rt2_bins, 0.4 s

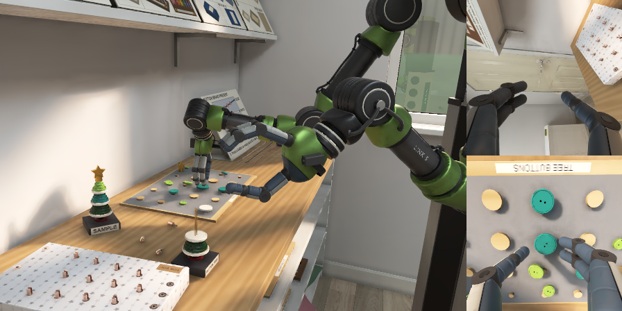R 596 -324 847, 0 1 -100, 24 97 1, 46, tips 0 -32 146, 12 31 147, -12 31 147. L 507 337 1093, 96 26 -13, -13 -3 -99, 53, tips 0 35 145, 12 -35 146, -12 -35 146. Base. Camera 512 907 1265, -1 -96 -26, -100 0 4

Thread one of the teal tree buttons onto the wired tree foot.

0 128 129 128 128 128 128 162 128 128 128 128 128 128 128 128 128 128 128 128 128 128 128 147 128 128 128 128 128 128 128 128 128 128 128 128
